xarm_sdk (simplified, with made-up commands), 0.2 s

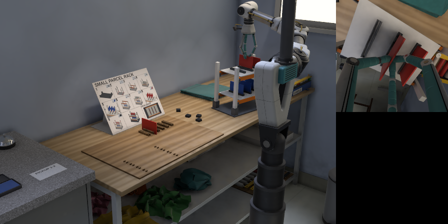R 522 -664 322, 1 -3 -100, -24 -97 3, 0, tips 0 -9 199, 5 3 199, -4 3 199. Base. Camera -733 1627 945, 59 -72 -36, -78 -63 0
arm.set_servo_cartesian([521.5, -664.4, 322.3, 178.6, -1.2, -14.1])
arm.set_gripper_position(2)
arm.move_thumb(0.0, -8.8, 198.7)
arm.move_index(4.9, 3.3, 198.7)
arm.move_middle(-3.8, 3.3, 198.8)
base.move(0.0, 0.0, 0.0)

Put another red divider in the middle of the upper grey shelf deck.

arm.set_servo_cartesian([521.8, -664.4, 315.7, 178.6, -1.2, -14.1])
arm.set_gripper_position(17)
arm.move_thumb(0.0, 2.7, 194.4)
arm.move_index(-8.2, -4.7, 192.4)
arm.move_middle(10.0, -5.4, 191.8)
base.move(0.0, 0.1, 0.0)
